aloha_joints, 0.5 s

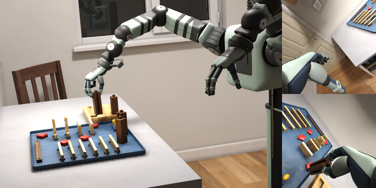R joints 132 51 38 92 42 1 -46, 585 -361 143, 1 0 -100, 100 -8 1, 17, tips 13 24 104, 20 53 105, 5 54 105, -8 34 51. L joints 156 -13 -59 121 -56 -13 -14, 437 352 266, 0 0 -100, -100 0 0, 81, tips 13 10 103, 18 -89 104, 3 -89 105, -11 -90 102. Torso joints 683. Base. Camera 1152 1436 554, -38 -90 -22, -91 41 -7
[2.716, -0.228, -1.029, 2.106, -0.977, -0.218, -0.238, 1.00, 0.013, 0.010, 0.103, 0.018, -0.089, 0.104, 0.003, -0.089, 0.105, -0.011, -0.090, 0.102, 2.296, 0.895, 0.655, 1.604, 0.737, 0.015, -0.811, 0.21, 0.013, 0.024, 0.104, 0.020, 0.053, 0.105, 0.005, 0.054, 0.105, -0.008, 0.034, 0.051, 0.683, 0.000, 0.000, 0.000]

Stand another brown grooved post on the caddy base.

[2.715, -0.228, -1.029, 2.105, -0.976, -0.218, -0.238, 1.00, 0.013, 0.010, 0.103, 0.018, -0.089, 0.104, 0.003, -0.089, 0.105, -0.011, -0.090, 0.102, 2.389, 1.027, 0.524, 1.385, 0.768, -0.081, -0.938, 0.03, 0.014, 0.041, 0.099, 0.019, 0.043, 0.102, 0.005, 0.047, 0.102, -0.008, 0.035, 0.048, 0.683, 0.000, 0.000, 0.000]
